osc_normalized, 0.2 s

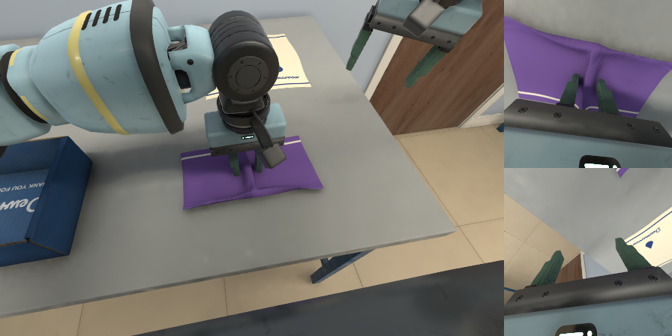R 542 -291 132, 18 0 -98, 50 86 9, 91. L 464 -45 14, -1 -1 -100, -1 100 -1, 31. Base. Head -10 56. Camera 228 -12 364, 55 -10 -83, -17 -98 0

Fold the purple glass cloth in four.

[0.000, 0.000, 0.000, 0.000, 0.000, 0.000, -0.66, -0.001, -0.005, 0.006, 0.007, -0.005, 0.000, 0.56, 0.000, 0.000, 0.000, 0.000, 0.000]
